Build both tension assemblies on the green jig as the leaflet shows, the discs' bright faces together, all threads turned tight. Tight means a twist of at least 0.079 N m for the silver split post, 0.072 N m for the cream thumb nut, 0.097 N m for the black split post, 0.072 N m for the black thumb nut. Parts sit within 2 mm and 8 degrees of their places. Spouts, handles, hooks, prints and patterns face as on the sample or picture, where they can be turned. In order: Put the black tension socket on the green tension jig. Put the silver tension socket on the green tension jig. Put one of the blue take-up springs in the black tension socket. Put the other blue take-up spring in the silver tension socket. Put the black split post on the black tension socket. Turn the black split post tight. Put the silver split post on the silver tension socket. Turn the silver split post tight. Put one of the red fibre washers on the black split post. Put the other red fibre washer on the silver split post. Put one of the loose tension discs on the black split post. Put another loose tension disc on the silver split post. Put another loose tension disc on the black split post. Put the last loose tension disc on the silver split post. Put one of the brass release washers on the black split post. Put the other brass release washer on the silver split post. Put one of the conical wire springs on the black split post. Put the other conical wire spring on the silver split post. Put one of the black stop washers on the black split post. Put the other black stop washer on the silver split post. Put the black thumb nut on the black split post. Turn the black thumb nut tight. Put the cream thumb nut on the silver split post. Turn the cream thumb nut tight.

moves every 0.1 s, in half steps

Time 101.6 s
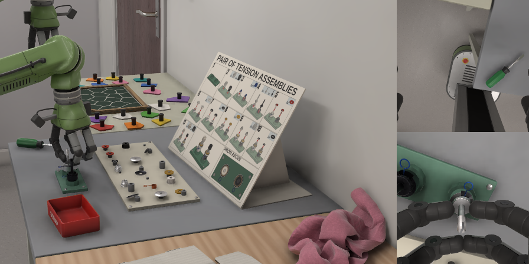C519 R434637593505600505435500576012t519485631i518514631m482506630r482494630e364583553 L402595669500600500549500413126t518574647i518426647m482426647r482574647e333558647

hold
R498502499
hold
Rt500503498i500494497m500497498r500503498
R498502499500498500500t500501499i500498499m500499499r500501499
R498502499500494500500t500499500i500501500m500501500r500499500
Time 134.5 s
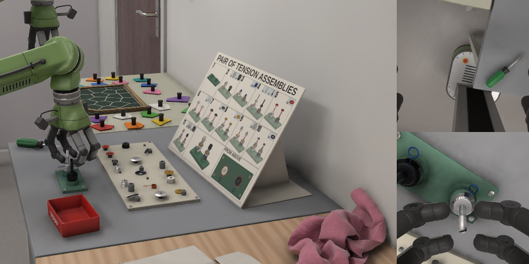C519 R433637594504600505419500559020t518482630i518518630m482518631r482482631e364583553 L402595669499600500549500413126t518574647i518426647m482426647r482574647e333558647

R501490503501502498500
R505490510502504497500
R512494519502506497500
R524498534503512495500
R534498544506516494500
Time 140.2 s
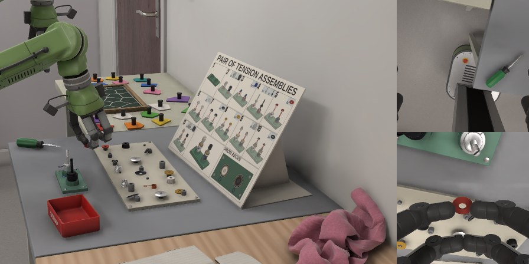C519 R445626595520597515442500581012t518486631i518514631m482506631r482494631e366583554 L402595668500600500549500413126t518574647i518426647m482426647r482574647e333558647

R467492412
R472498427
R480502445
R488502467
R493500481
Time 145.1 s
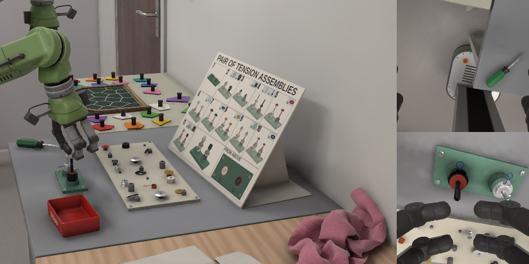C519 R440626582521597514442500582020t518482631i518518631m482518631r482482631e355583550 L402595668500600500549500413126t518574647i518426647m482426647r482574647e333558647

R512500564
R515500582
R517498595
R518500605
R519506608
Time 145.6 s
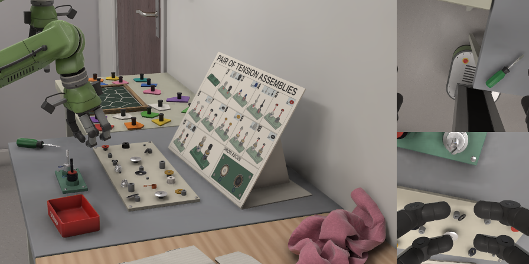C519 R444627601520597514442501582020t518482631i518518631m482518631r482482631e368583556 L402595668500600500549500413126t518574647i518426647m482426647r482574647e333558647

R518516605
R518528600
R516534589
R513536574
R509532555
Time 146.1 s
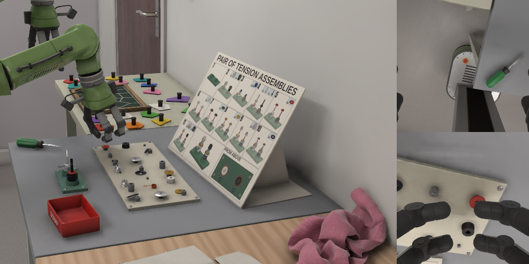C519 R449633627520597513442501582020t518482631i518518631m482518631r482482631e380581568 L402595669500600500549500413126t518574647i518426647m482426647r482574647e333558647

R505522534
R501512517
hold
hold
R499498497500502500500
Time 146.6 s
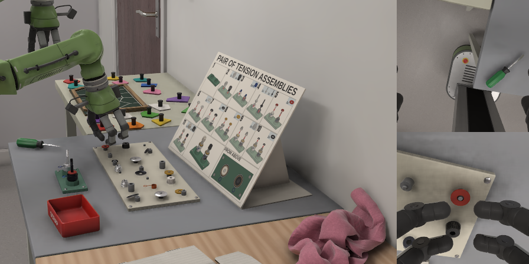C519 R450637634520597514442500582020t518482631i518518631m482518631r482482631e382581571 L402595669500600500549500413126t518574647i518426647m482426647r482574647e333558647

hold
R498500499500500500500
hold
hold
R499500497
hold
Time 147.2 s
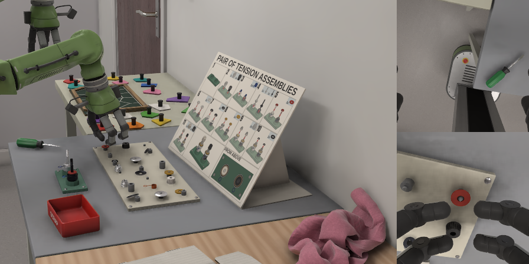C519 R450638634520597514442500582020t518482631i518518631m482518631r482482631e382581571 L402595669500600500549500413126t518574647i518426647m482426647r482574647e333558647

R499504497
R499508497
R498510499
R498508499
R498506499
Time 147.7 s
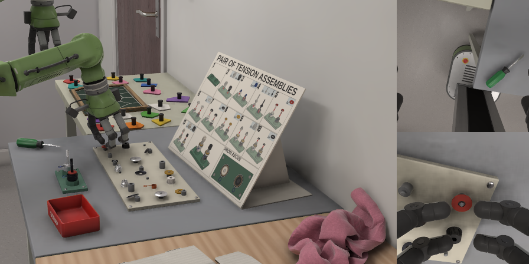C519 R450640634520597514442500582020t518482631i518518631m482518631r482482631e382581571 L402595669500600500549500413126t518574647i518426647m482426647r482574647e333558647

R498504499
hold
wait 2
Rt500505500i500495500m500495500r500505500
hold
Rt500505500i500495500m500495500r500505500
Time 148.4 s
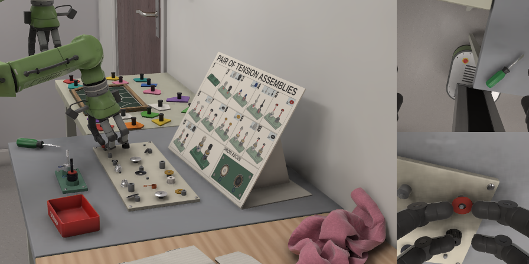C519 R450640634520597514442500582013t518485631i518515631m482515631r482485631e382581571 L402595669500600500549500413126t518574647i518426647m482426647r482574647e333558647

Rt500499500i500499500m500495500r500505500
Rt500498499m500495500r500505500
Ri500500499m500495500r500505500
Rm500495500r500505500
Rt500501500i500499500m500497500
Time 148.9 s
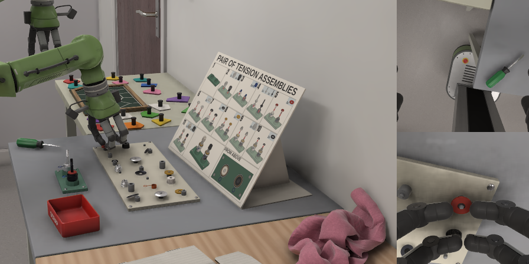C519 R450640634520597514442500582014t518484631i518514631m482508631r482491631e382581571 L402595669500600500549500413126t518574647i518426647m482426647r482574647e333558647

Rt500504499i500495498m500497498r500503498
Rt500503500i500498500m500497499r500503499
Rm500498499r500502499
Rt500504498i500495497m500495497r500505497
Rt500503498i500495497m500495497r500505497
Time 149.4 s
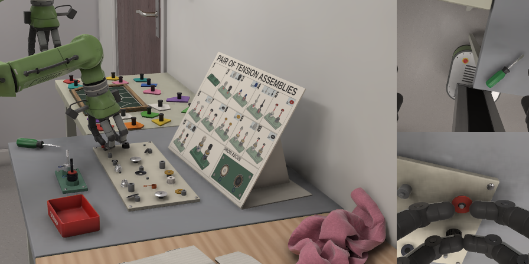C519 R450640634520597514442500582012t518486631i518514631m482506631r482494631e382581571 L402595669500600500549500413126t518574647i518426647m482426647r482574647e333558647

Rt500504498i500494497r500505497
R498498499m500495498r500505498
R498494499
R499488497
R499482494500498500500
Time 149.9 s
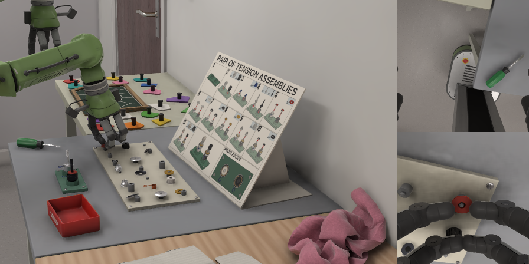C519 R450639634520597514442500582012t518486631i518514631m482506631r482494631e382581571 L402595669500600500549500413126t518574647i518426647m482426647r482574647e333558647

R494474487
R487468471500496500500
R480464452500494500500
R474462435500492500500
R468464422500492500500
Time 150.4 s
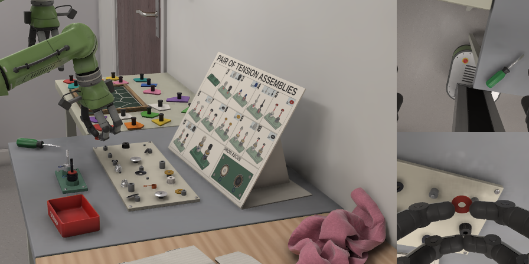C519 R447632627520597515439500580012t518486631i518514631m482506631r482494631e376582565 L402595669499600500549500413126t518574647i518426647m482426647r482574647e333558647

R465470408499490502500
R463478404499488502500
R461486406499488502500
R465494415500490500500
R472498431498492499500
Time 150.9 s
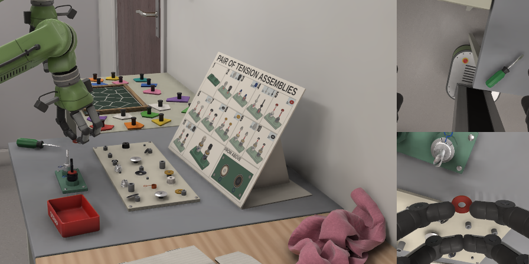C519 R437626601518597518431499573012t518486631i518514631m482506631r482494631e362583552 L402595668500600500549500413126t518574647i518426647m482426647r482574647e333558647

R479500450497494501500
R487500468
R493500481500498500500
hold
hold
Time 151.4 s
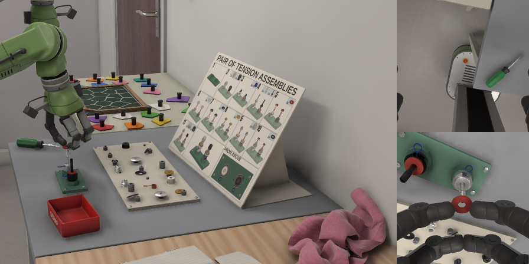C519 R434626593517597518429500570012t518486631i518514631m482506631r482494631e356582549 L402595669499600500549500413126t518574647i518426647m482426647r482574647e333558647

R498500499
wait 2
R497502501
R499504502
R499504502
hold
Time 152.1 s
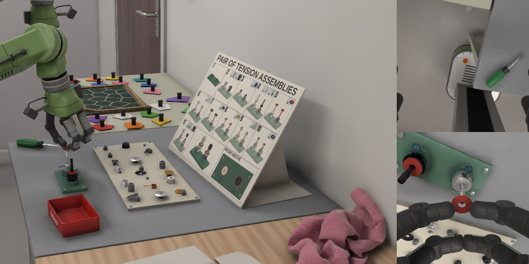C519 R434627594517597518429500571012t518486631i518514631m482506631r482494631e356582549 L402595669500600500549500413126t518574647i518426647m482426647r482574647e333558647

R498504499
R498504499
R498504499
R498504499
R498506499
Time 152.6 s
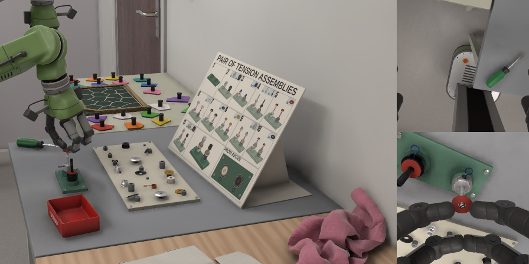C519 R434628594517597517429500571012t518486631i518514631m482506631r482494631e356583549 L402595669500600500549500413126t518574647i518426647m482426647r482574647e333558647

R498506499
R498510499
R500514500
R498520499
R498522499
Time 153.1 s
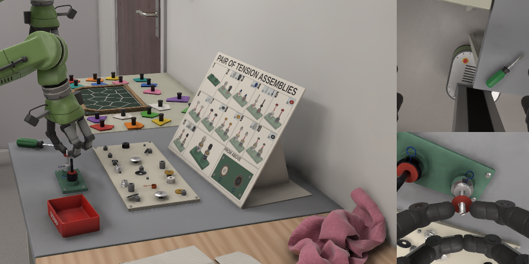C519 R434631594517597517429500571012t518486631i518514631m482506631r482494631e355583549 L402595669500600500549500413126t518574647i518426647m482426647r482574647e333558647

R498522499
R498516499
R498512499
R498506499
R497502501
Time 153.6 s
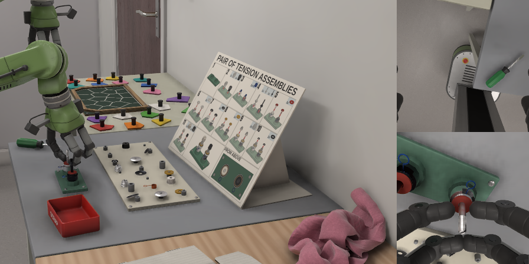C519 R434635594517597517429500571012t518486631i518514631m482506631r482494631e355583549 L402595669500600500549500413126t518574647i518426647m482426647r482574647e333558647

hold
Ri500495498
hold
Rt500503498i500496498m500496498r500504498
Rt500501499i500499499m500499499r500501499
Rt500499500i500501500m500501500r500499500
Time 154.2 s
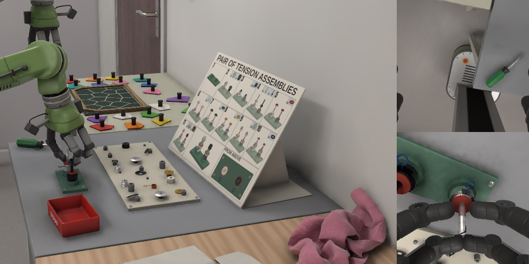C519 R434636594517597517429500571012t518486631i518514631m482506631r482493631e355583549 L402595669500600500549500413126t518574647i518426647m482426647r482574647e333558647

Rt500498500m500501500r500499500
Rt500497500i500503500m500502500r500498500
Rt500495500i500506500m500508500r500492500
Rt500491501i500510500m500515500r500486500
Rt500494500i500507500m500513500
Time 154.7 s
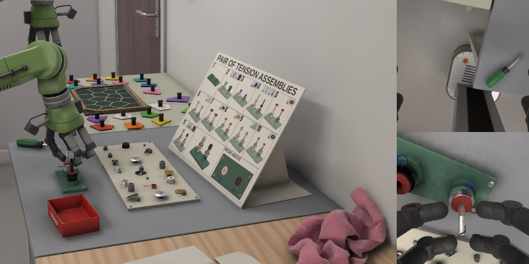C519 R434636594517597518429500571027t518478631i518521631m482517631r482484631e354583549 L402595669500600500549500413126t518574647i518426647m482426647r482574647e333558647

Rt500498500i500503500
Rt500501499
Ri500499500
hold
R500500500
R507498504
R518498509
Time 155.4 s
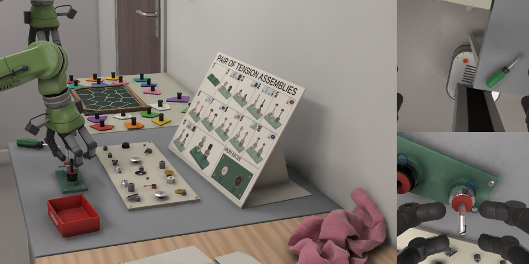C519 R434636594517597517429500571028t518478630i518522631m482522631r482478631e355584549 L402595669500600500549500413126t518574647i518426647m482426647r482574647e333558647

R535498519
R552500530500502500500
R572498539
R587498546500504500500
R593498550
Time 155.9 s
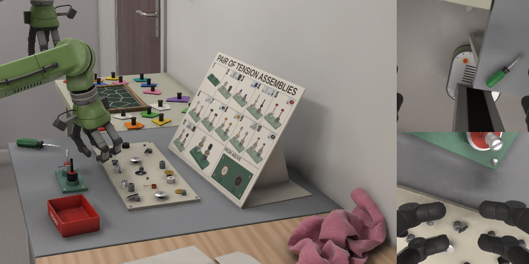C519 R450636602517597517430500572028t518478630i518522631m482522631r482478631e371584557 L402595669500600500549500413126t518574647i518426647m482426647r482574647e333558647

R591498551500504500500
R579500544
R561502535
R540506522499502497500
R523508512
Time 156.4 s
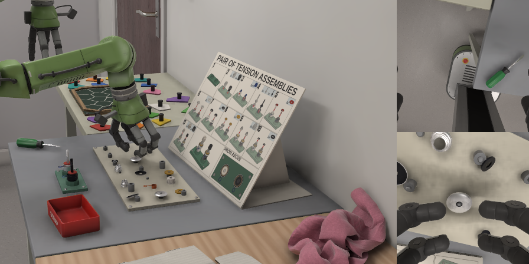C519 R469637613517597516432500573028t518478630i518522631m482522631r482478631e390579567 L402595669499600500549500413126t518574647i518426647m482426647r482574647e333558647

R509506505
R502502501
hold
hold
R498500499
R498502499
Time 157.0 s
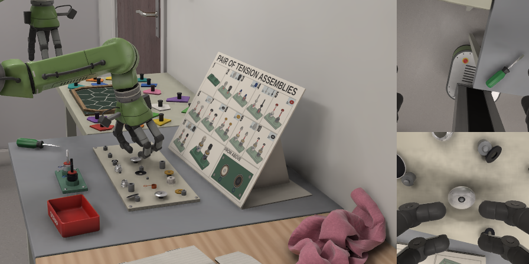C519 R471638614518597516432500573028t518478630i518522631m482522631r482478631e391579568 L402595669500600500549500413126t518574647i518426647m482426647r482574647e333558647

R498506499
R498508499
R498508499
R498508499
R498506499502500501500
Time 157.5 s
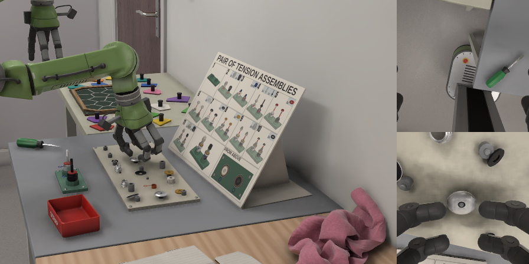C519 R471640614518597516432500573028t518478630i518522631m482522631r482478631e391579568 L402595669500600500549500413126t518574647i518426647m482426647r482574647e333558647

hold
R498500499
hold
R498500499
hold
Rt500503500i500497500m500497500r500503500
Rt500505500i500495500m500494500r500506500
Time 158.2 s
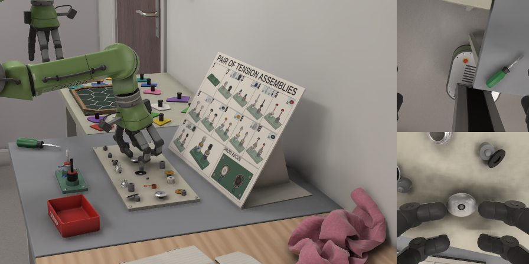C519 R471641614517597517432500573025t518479630i518521631m482521631r482480631e391579568 L402595669500600500549500413126t518574647i518426647m482426647r482574647e333558647

Ri500495500
Rt500503500i500495499m500494499r500506499
Rt500498500i500500499m500494500r500506500
Rm500495500r500505500
Rm500495500r500505500
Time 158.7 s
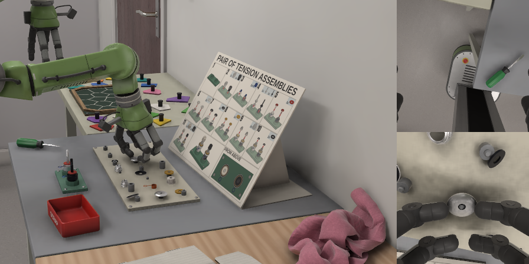C519 R471641614517597517432500573022t518480631i518518630m482512631r482488631e391579568 L402595669500600500549500413126t518574647i518426647m482426647r482574647e333558647

Rm500495500r500506500
Ri500500501m500495500r500505500
Rm500495500r500505500
Rt500503500i500499500m500499499r500502499
Rt500506499i500495498m500496497r500504497
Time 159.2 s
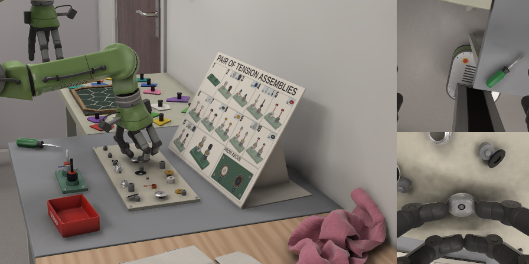C519 R471641614517597517432500573021t518481631i518519631m482508631r482494631e391579568 L402595669500600500549500413126t518574647i518426647m482426647r482574647e333558647

Rt500507500i500495500m500497499r500503499
Rt500503499i500498499m500498499r500502499
Rt500503499i500495498m500496498r500505498
Rt500503498
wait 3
R498498499
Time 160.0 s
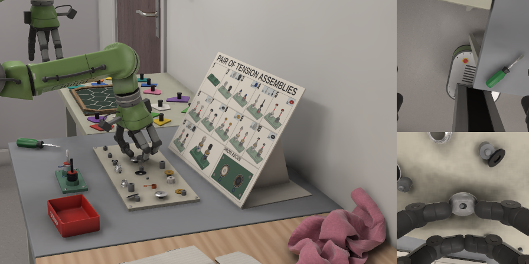C519 R471640614517597517432500573019t518483631i518518631m482507630r482495631e391579568 L402595669500600500549500413126t518574647i518426647m482426647r482574647e333558647

R498494499
R495484497
R493476493
R483466482500502500500i500496498r500503498
R472462469500504500500t500502498m500497498
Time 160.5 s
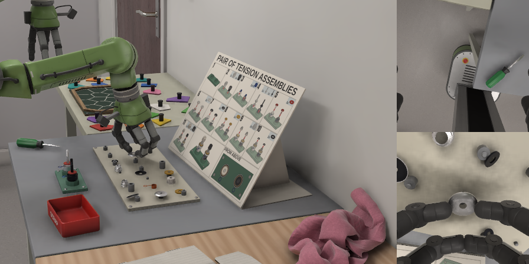C519 R469636612518597517432500574019t518483631i518518631m482507630r482495631e389579566 L402595669499600500549500413126t518574647i518426647m482426647r482574647e333558647

R457460452500506500500
R444462438500506500500
R433468429500508500500t500502499
R428474423500508500500
R425484419499508502500t500503499m500496498
